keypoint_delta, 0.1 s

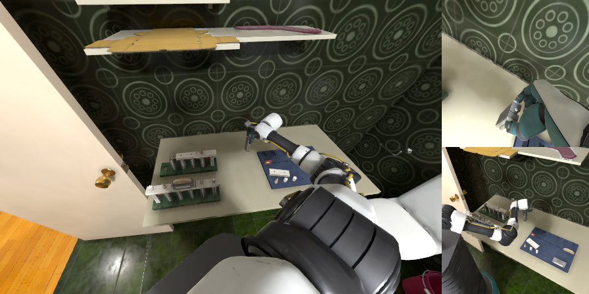R 162 589 632, -17 99 -2, -15 0 99, 19, tips 15 23 124, 14 70 125, 7 44 64, -10 41 57, -22 41 52. Base. Head -38 46. Camera 764, 0 72 69, 100 0 0

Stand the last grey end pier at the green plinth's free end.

R443493498496500515501500485t502521494i503478494m500500500r500500500l500500500 B500500500
